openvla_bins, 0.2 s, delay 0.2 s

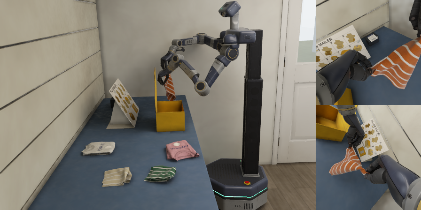R 71 -289 2481, -6 95 30, -74 16 -65, 0, tips 14 43 125, 21 54 127, 3 50 126, -13 47 121, -27 49 110. L 48 -174 2340, 5 82 56, 99 3 -15, 0, tips 15 -44 122, 22 -56 125, 4 -57 125, -12 -53 122, -27 -56 109. Base. Camera 728, -4 -96 -29

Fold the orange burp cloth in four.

124 132 131 131 151 137 0 128 128 128 128 128 128 128 128 128 128 128 128 128 128 128 127 123 124 117 123 130 0 128 128 128 128 128 128 128 128 128 128 128 128 128 128 128 128 128 128
